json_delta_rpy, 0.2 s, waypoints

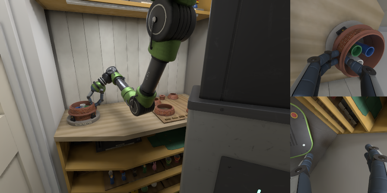R 310 -107 738, 45 8 -89, 89 -4 45, 126, tips 0 -75 146, 12 74 147, -12 74 147. L 238 740 909, -22 22 -95, -72 62 31, 5, tips 0 15 144, 12 -7 146, -12 -7 146. Base. Camera -397 110 1239, 87 37 -32, 39 -92 0

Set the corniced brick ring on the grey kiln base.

{"right": {"position": {"x": 0.0, "y": -0.1, "z": 0.0}, "rotation": {"roll": 0.1, "pitch": 0.0, "yaw": 0.0}, "index": {"index_x": 0.0, "index_y": -0.1, "index_z": 0.0}, "middle": {"middle_x": 0.0, "middle_y": -0.1, "middle_z": 0.0}}, "left": {"position": {"x": -0.1, "y": -0.1, "z": 0.0}, "rotation": {"roll": 0.3, "pitch": 0.3, "yaw": 0.0}, "grip": 0.00, "thumb": {"thumb_x": 0.0, "thumb_y": -6.0, "thumb_z": -2.0}, "index": {"index_x": 0.0, "index_y": 4.0, "index_z": -1.0}, "middle": {"middle_x": 0.0, "middle_y": 5.0, "middle_z": -2.0}}}
